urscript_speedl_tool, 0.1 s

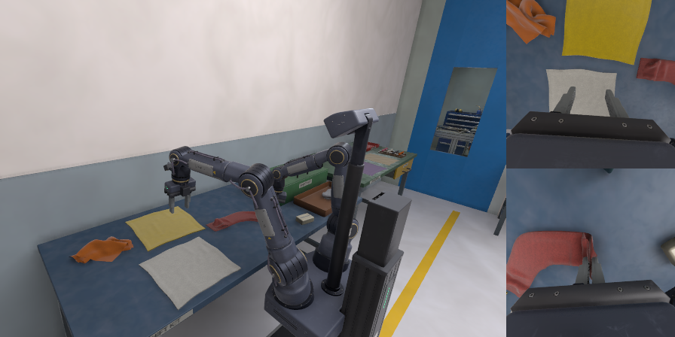R 132 675 1242, -13 99 1, 99 13 -6, 4. L -266 521 960, -9 99 10, 71 0 70, 56. Base. Camera 1523, 2 33 94, 100 -6 0

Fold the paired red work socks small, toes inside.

speedl(in_tool([-0.002, -0.022, -0.034, -0.13, 0.01, -0.13]), a=5) # right
rq_move(255) # right
speedl(in_tool([0.000, 0.000, 0.000, 0.00, 0.00, 0.00]), a=5) # left
rq_move(124) # left
set_base([0.000, 0.000, 0.00])
